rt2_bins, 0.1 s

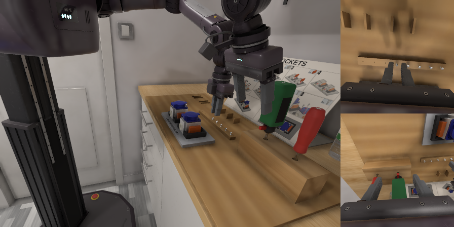R 628 -78 193, 30 16 -94, -49 87 0, 70. L 574 169 58, 0 0 -100, 49 -87 0, 17. Base. Camera 512 -476 317, -17 90 -41, 98 21 5

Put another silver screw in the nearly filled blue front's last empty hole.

0 128 128 128 128 128 128 93 128 128 124 128 128 128 216 128 128 128
